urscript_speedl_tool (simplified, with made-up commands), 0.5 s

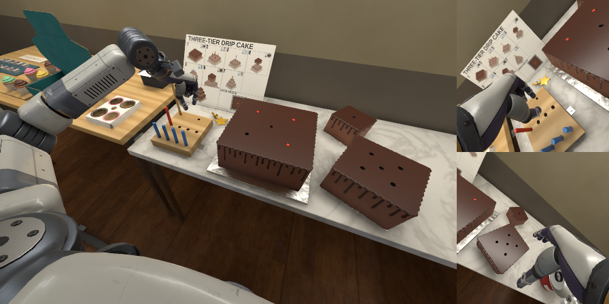R 435 159 201, 0 100 0, 36 0 93, 96, tips 15 -12 123, 21 106 124, 4 106 125, -13 107 122, -28 104 102. L -132 338 524, 0 100 0, -60 1 -80, 11, tips 15 -28 125, 15 -66 126, 6 -43 74, -10 -40 66, -22 -39 60. Base. Camera 507, 0 74 67, 100 0 0

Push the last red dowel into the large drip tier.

right: speedl(in_tool([0.000, 0.000, 0.000, 0.00, 0.00, 0.00]), a=5)
right: rq_move(0)
right: set_thumb([0.000, 0.000, 0.000])
right: set_index([0.000, 0.000, 0.000])
right: set_middle([0.000, 0.000, 0.000])
right: set_ring([0.000, 0.000, 0.000])
right: set_little([0.000, 0.000, 0.000])
left: speedl(in_tool([-0.203, 0.039, 0.040, 0.00, 0.00, 0.00]), a=5)
left: rq_move(225)
left: set_thumb([0.000, 0.000, 0.000])
left: set_index([0.000, 0.000, 0.000])
left: set_middle([0.000, 0.000, 0.000])
left: set_ring([0.000, 0.000, 0.000])
left: set_little([0.000, 0.000, 0.000])
set_base([0.000, 0.000, 0.000])
